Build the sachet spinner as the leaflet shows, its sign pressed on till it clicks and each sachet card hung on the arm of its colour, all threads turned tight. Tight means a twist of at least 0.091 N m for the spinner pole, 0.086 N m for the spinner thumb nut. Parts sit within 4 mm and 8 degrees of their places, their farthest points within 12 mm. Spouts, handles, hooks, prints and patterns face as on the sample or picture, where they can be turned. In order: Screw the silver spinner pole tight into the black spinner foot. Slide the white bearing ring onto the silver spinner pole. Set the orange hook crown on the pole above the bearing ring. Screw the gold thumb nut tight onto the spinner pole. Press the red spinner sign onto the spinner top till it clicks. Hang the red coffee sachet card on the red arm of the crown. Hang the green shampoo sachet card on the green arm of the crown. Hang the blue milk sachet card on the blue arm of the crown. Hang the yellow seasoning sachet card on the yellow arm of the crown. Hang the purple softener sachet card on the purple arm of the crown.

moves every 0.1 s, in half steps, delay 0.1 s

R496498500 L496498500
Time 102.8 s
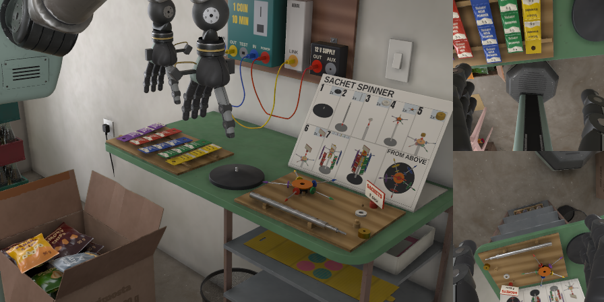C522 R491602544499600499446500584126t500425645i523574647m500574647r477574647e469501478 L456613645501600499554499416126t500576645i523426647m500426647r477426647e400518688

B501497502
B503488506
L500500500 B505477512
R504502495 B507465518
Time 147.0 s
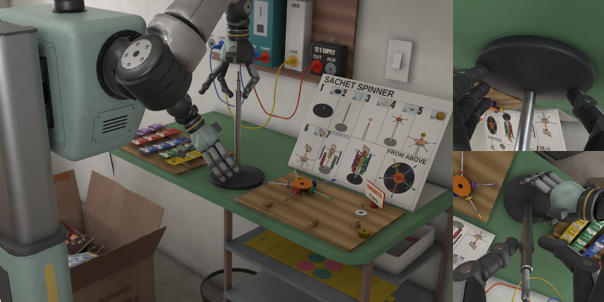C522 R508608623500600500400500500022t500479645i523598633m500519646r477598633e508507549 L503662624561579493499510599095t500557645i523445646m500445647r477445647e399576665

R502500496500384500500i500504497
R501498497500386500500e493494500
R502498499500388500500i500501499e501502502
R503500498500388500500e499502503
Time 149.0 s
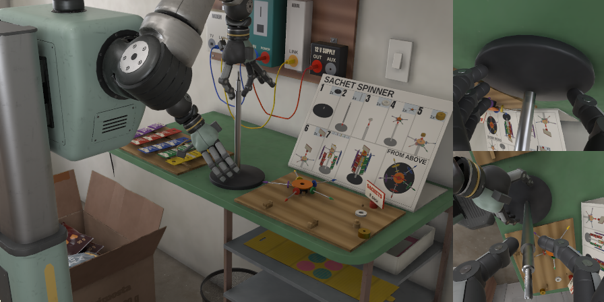C522 R508608623500600500582500558022t500479645i523602629m500519646r477603629e500501549 L503662624561579493499510599095t500557645i523445646m500445647r477445647e399576665

R502500499
R502500499500502500500t500501500
R501500497500506500500t500505500m500496500
R501500497500510500500
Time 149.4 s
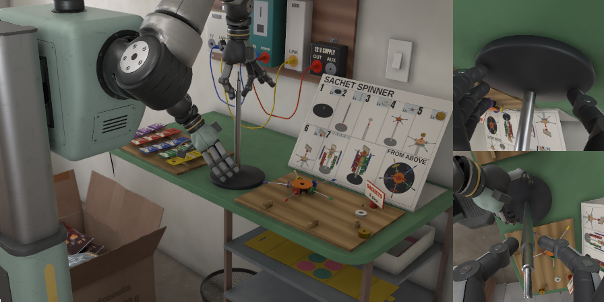C522 R508608623500600500583500556021t500480645i523602629m500519646r477603629e500501549 L503662624561579493499510599095t500557645i523445646m500445647r477445647e399576665

R502500499501512502500
R502500499501518502500t500503499i500500501m500496499
R502500499500538500500t500508497i500498502m500489496r500497502
R501500497500560500500t500512495i500494505m500482492r500494505
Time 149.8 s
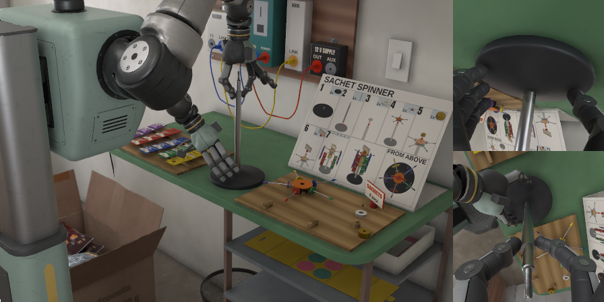C522 R508608623500600500591500541013t500483645i523602629m500514646r477602630e502502549 L503662624561579493499510599095t500557645i523445646m500445647r477445647e399576665

R501500497501582502500i500494505m500484493r500494505e540526501
R501498497501600502500t500511496i500494505r500494505
R502498496500610500500i500494505m500485494r500494505
R501498497500612500500t500510496i500493505m500486494r500493505
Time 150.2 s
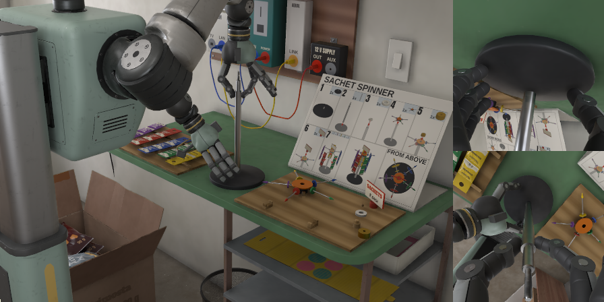C522 R509608623500600500596500471012t500484644i523595635m500514645r477595636e510507549 L503662624561579493498510599095t500557645i523445646m500445647r477445647e399576665

R501498497500612500500i500493504m500487495r500493505
R501498497500612500500t500509497i500493504r500496503
R498500497501610502500i500493504m500488496r500496502
R498500497501610502500t500508497i500493504r500499501
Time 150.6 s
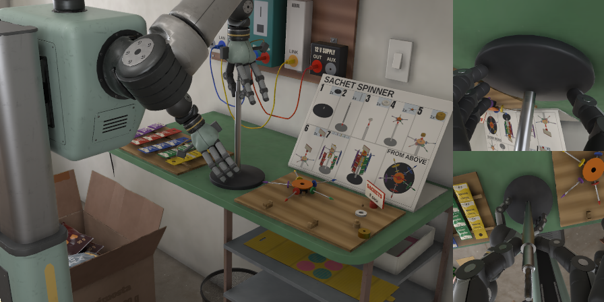C522 R508608623500600500542500409012t500484644i523587640m500514646r477588640e516513549 L503662624561579493499510599095t500557645i523445646m500445647r477445647e399576665

R500500496500612500500i500493504m500489496e516524507
R499500498500610500500t500507497i500494503m500490496r500498501
R499500498500610500500t500507498i500495502m500492497r500499500e512520504
R499500498501610502500t500506498e508514505
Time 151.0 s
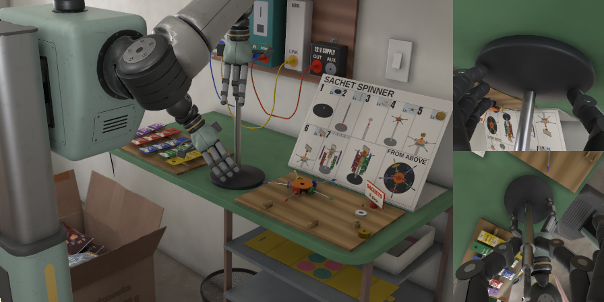C522 R508608623500600500459500409012t500484645i523579644m500514646r477586642e519518550 L503662624561579493499510599095t500557645i523445646m500445647r477445647e399576665

R499500498500610500500m500493497r500498501e498502504
R499500498500610500500t500506498m500494498r500495502e497500502 Lt500499500
R499500498500612500500e499502503
R499500498501612502500i500501500r500496502e499502503
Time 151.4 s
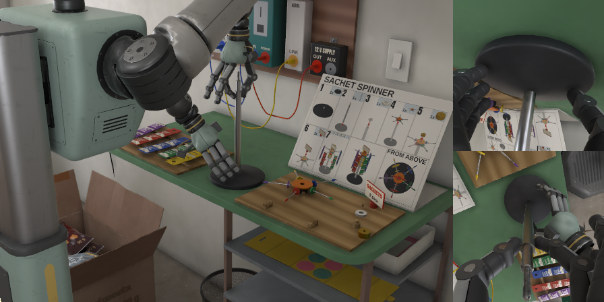C522 R508608623500600500405500469012t500483645i523577645m500514646r477582643e519518551 L503662624561579493499510599095t500557645i523445646m500445647r477445647e399576665

R499500498501612502500i500502499r500497501e499504503
R499500498500612500500t500505498m500495498r500498501e498502504
R500500500500610500500i500502499r500499500e498502504
R500500500500612500500i500502499r500501499e499504503 Lt500499501
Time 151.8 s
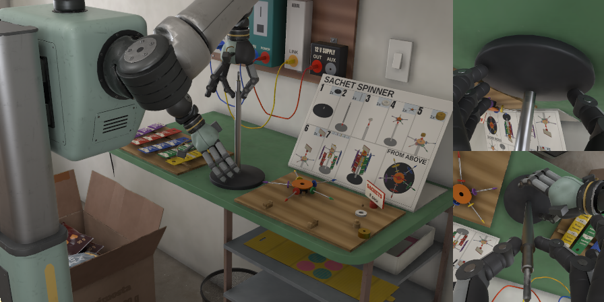C522 R508608623500600500414500551013t500483645i523579644m500514646r477579644e519518551 L503662624561579493499510599095t500557644i523445646m500445647r477445647e399576665

R501500497503612501500t500506498e498500501
R502500499503612501500m500493498r500501500e501504502
R502500499501612502500t500507497i500499501r500499501e499502503
R502500499501612502500i500498501m500491497e500504504
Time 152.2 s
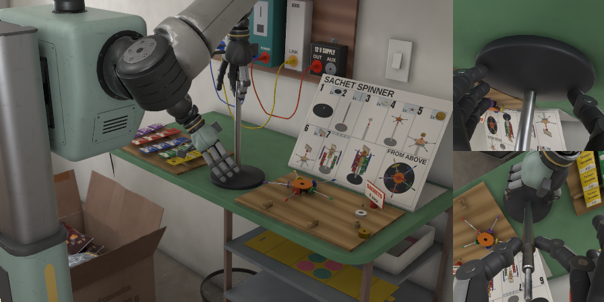C522 R508609623500600500482500598013t500484645i523581644m500514646r477581644e519518550 L503662624561579493499510599095t500558645i523445646m500445647r477445647e399576665

R501500497500610500500t500507498m500492497r500498501e500504504
R501500497500608500500t500506498i500498501r500498501
R501500497500588500500e508516505
R502500499501562502500
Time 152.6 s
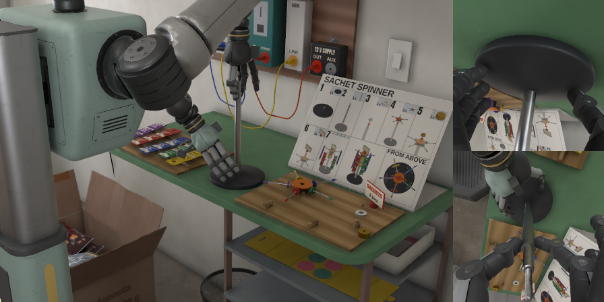C522 R509609623500600500555500583012t500484644i523578645m500514646r477578645e521520551 L503662624561579493499510599095t500558645i523445646m500445647r477445647e399576665

R502500499500534500500m500493497 Lt500498501
Rt500505498i500501500r500501500
R499500498i500501499m500493498r500501499
hold
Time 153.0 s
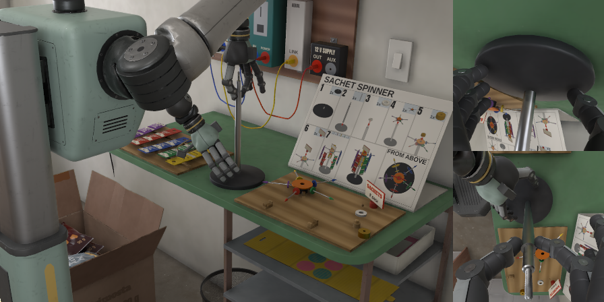C522 R508609623500600500567500574013t500484644i523579645m500514646r477579645e521521551 L503662624561579493499510599095t500557645i523445646m500445647r477445647e399576665

Rt500507498m500491497
Rr500499500
Rt500506498i500499501
Rm500492497
R499500498t500505498i500500501m500493497r500501500
Rt500504499i500502499m500494498r500503499
Ri500503498r500504499
Ri500503498m500493498r500503499
R500500500500498500500t500502499i500501500m500496499r500501500
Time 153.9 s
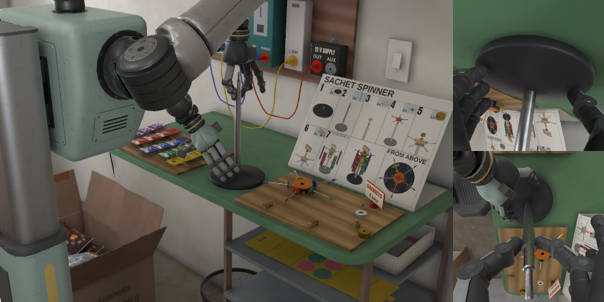C522 R508609623500600500567500574013t500484645i523580644m500515646r477581643e521521551 L503662624561579493499510599095t500557645i523445646m500445647r477445647e399576665

R500500500500494500500t500500499i500498501m500499500r500497501
R499500498500480500500t500499500m500501500r500497501
R499500498500462500500i500498501
R501500497500438500500t500499500m500501500e492486498
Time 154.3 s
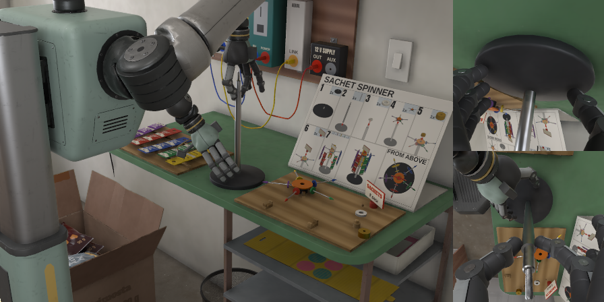C522 R508609623500600500558500581015t500483645i523579645m500516646r477579644e520521551 L503662624561579493499510599095t500557645i523445646m500445647r477445647e399576665

R502500499500410500500t500498500m500501500
R502498499500392500500t500497500m500503500e482476497
R501500497500388500500t500497500m500502500
R501498497500386500500t500498500e477474497
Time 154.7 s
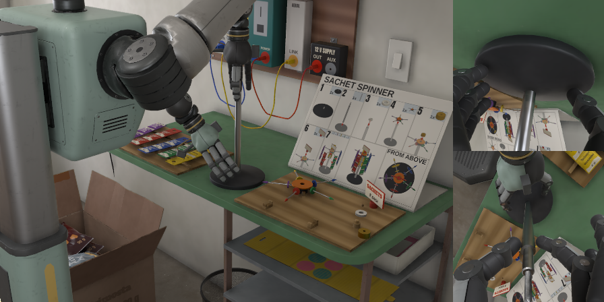C522 R508609623500600500492500600019t500481645i523579645m500518646r477579644e517515550 L503662624561579493499510599095t500557645i523445646m500445647r477445647e399576665

R501500497500386500500i500507497r500507497
R501500497500386500500t500499500i500514492m500501500r500513493
R501500497499386498500i500517489r500514492e472474500
R501498497499386498500i500514490r500513491
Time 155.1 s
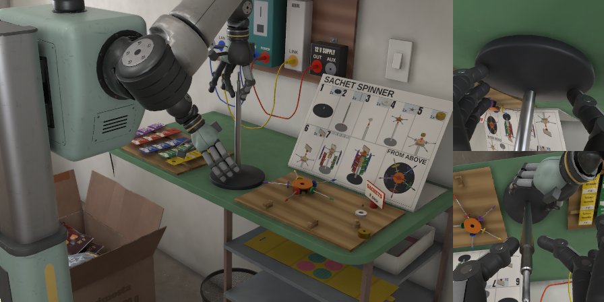C522 R508609623500600500419500559022t500479645i523588640m500519646r477587640e512510550 L503662624561579493499510599095t500557645i523445646m500445647r477445647e399576665

R501498497500388500500i500510492r500512491 Lt500499501
R502500499500388500500i500507495r500509493e469480500
R501500497500388500500
R501498497500386500500i500502498e482490501
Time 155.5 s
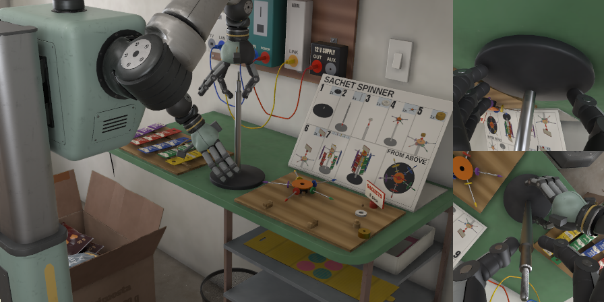C522 R508609623500600500403500477022t500479645i523601630m500519646r477601631e505505549 L503662624561579493499510599095t500558645i523445646m500445647r477445647e399576665

R502498496499386498500r500501499e497498502
R503500498499388498500i500502498r500501499e500502504
R502500499500386500500i500503498e499502503
R501500497500386500500e499502503
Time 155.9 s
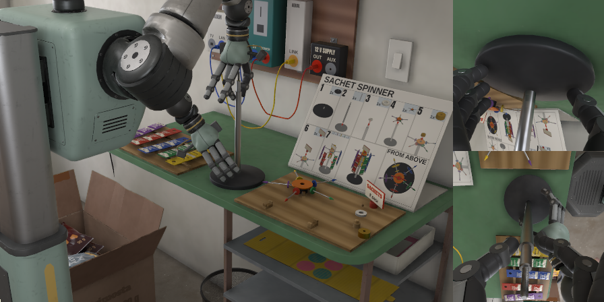C522 R508609623500600500454500411022t500479645i523600632m500519646r477602629e505504549 L503662624561579493499510599095t500557645i523445646m500445647r477445647e399576665

R502500496499384498500e499502503
R503500498499386498500e499502503
R502500499500386500500e500504504
R502500499500388500500e502504503
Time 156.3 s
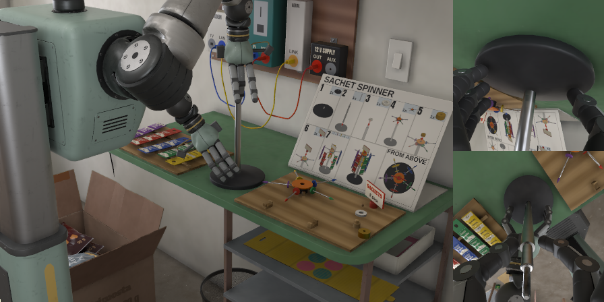C522 R508609623500600500538500408022t500479645i523602629m500519646r477603629e504504549 L503662624561579493499510599095t500557645i523445646m500445647r477445647e399576665

R502500499500386500500e502504503
R502498499500386500500e500504504 Lt500499500
R502498499499388498500e500504504
R502500499499386498500e500504504
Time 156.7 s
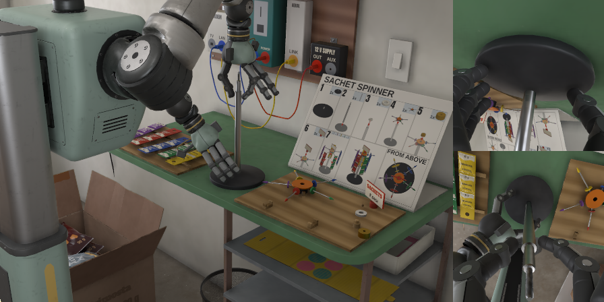C522 R508609623500600500595500469022t500479645i523602629m500519646r477603629e505504549 L503662624561579493499510599095t500557645i523445646m500445647r477445647e399576665

R500500500500386500500
R499500498500398500500
R501498497499424498500
R501498497500452500500
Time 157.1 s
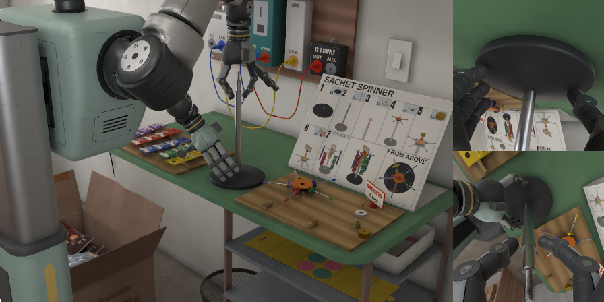C522 R508609623500600500589500546022t500479645i523602629m500519646r477603629e501502549 L503662624561579493499510599095t500557645i523445646m500445647r477445647e399576665

R501500497500478500500
Lt500499501
L498512497494502501500
hold
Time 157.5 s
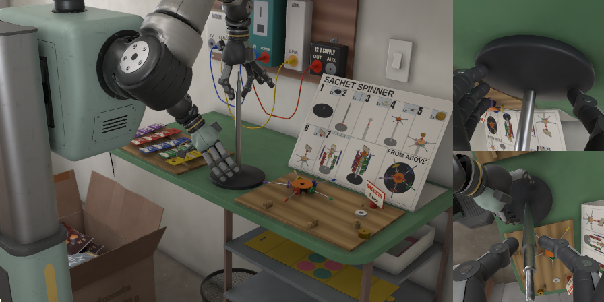C522 R508609623500600500581500559022t500479645i523602629m500519646r477603629e500501549 L503662624561579493499510599095t500558645i523445646m500445647r477445647e399576665

hold
R502498499500506500500t500503500m500497500
R502498499500510500500t500502500m500498500
R501500497501512502500t500505499i500497502m500493498r500497502
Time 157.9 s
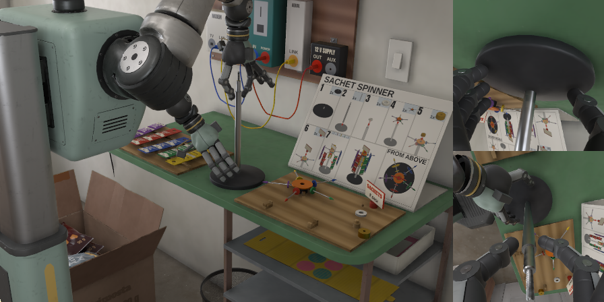C522 R508609623500600500582500557020t500480645i523602629m500518646r477603629e500502550 L503662624562578493499510599095t500558645i523445646m500445647r477445647e399576665

R501500497501518502500t500502500i500501500m500498500r500501500 Lt500498501
R502500496500538500500m500498500r500501500
R501500497500560500500t500504499i500499501m500494498r500499501
R501500497500584500500t500507498i500494505m500489496r500494505e539528502
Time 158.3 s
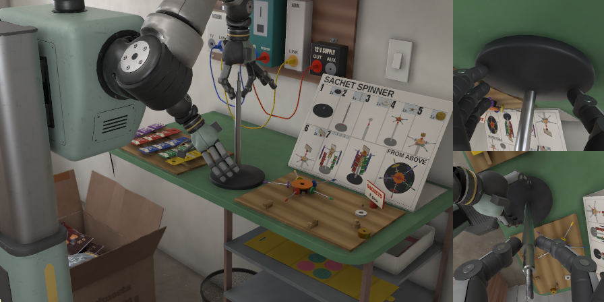C522 R508609623500600500593500537016t500482645i523602629m500516646r477603629e503503549 L503662624562578493499510599095t500558645i523445646m500445647r477445647e399576665

R501500497501602502500t500507497m500489495r500491507
R502500496501610502500t500507497i500494505m500488495r500494505
R500500496500612500500i500494505m500488496r500496503
R498500497500614500500i500493505
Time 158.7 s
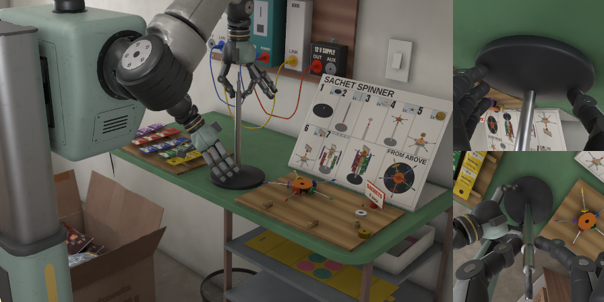C522 R509609623500600500592500462012t500484644i523596635m500514645r477591639e511509549 L503662624562578493499510599095t500557645i523445646m500445647r477445647e399576665

R498500497501614502500i500493504r500499501
R498500497501614502500i500493504r500499501
R498500497500612500500i500493504
R496500498500612500500t500507498i500493504e513520506
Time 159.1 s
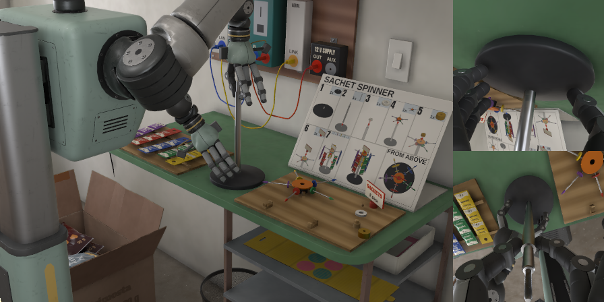C522 R509609623500600500531500405012t500484644i523587640m500514646r477589640e517515550 L503662624562578493499510599095t500557645i523445646m500445647r477445647e399576665

R496500498501612502500i500493504 Lt500498500
R496500498501612502500
R497500499501612502500i500496502m500490496e507516508
R496500500500612500500e493498504
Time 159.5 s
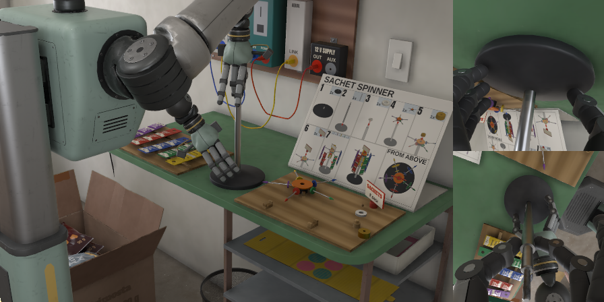C522 R509609623500600500448500415012t500483645i523580644m500513646r477589640e520519550 L503662624562578493499510599095t500558645i523445646m500445647r477445647e399576665

R496500500500614500500t500507498m500492497e494500506
R497500499501614502500t500506498e498502504
R498500501501612502500i500499500m500493498e495498503 Lt500498501
R498500501500612500500e497504507
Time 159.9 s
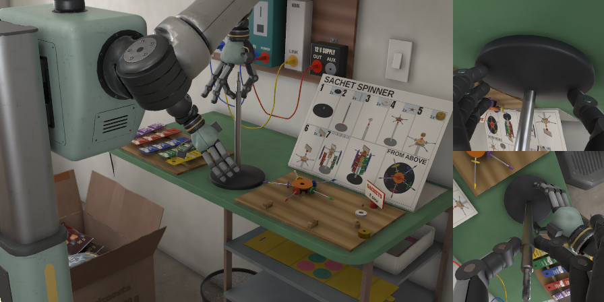C522 R508609623500600500401500484012t500483645i523578645m500513646r477589640e519518550 L503662624562578493499510599095t500558645i523445646m500445647r477445647e399576665

R497500499500612500500t500506498m500494498e499504505
R499502498501614502500t500505498i500501499e499502503
R498502497501614502500i500503499m500496498r500501499e501504502
R498500497501612502500i500504498m500497499r500502499e499504503
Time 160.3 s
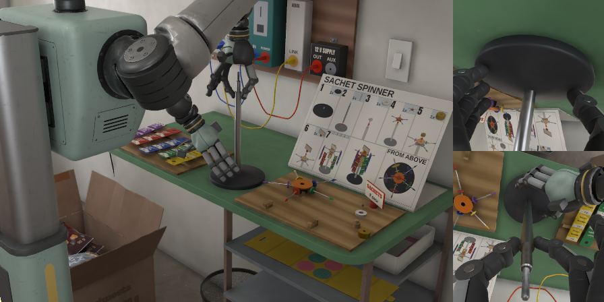C522 R508609623500600500423500564013t500483645i523578645m500513646r477589640e519519551 L503662624562578493499510599095t500557645i523445646m500445647r477445647e399576665

R499500498500612500500t500505498i500505498e499502503
R502500499500612500500t500507498m500495498r500499500e499502503
R503500501502614499500t500507498i500499500m500493498r500499501e498500501
R504500500502614499500i500497501r500497502e503506501
